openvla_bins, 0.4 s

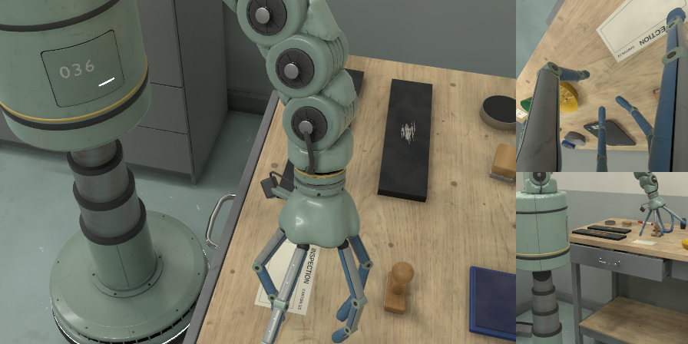R 77 193 784, 3 90 44, 97 9 -24, 67, tips 0 -48 192, 138 -45 165, 21 28 192, -21 28 192, -138 -45 166. Camera 776, 0 -68 -74

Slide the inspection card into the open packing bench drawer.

128 131 131 128 128 128 50 128 142 128 128 128 128 123 122 128 133 122 128 128 128 128
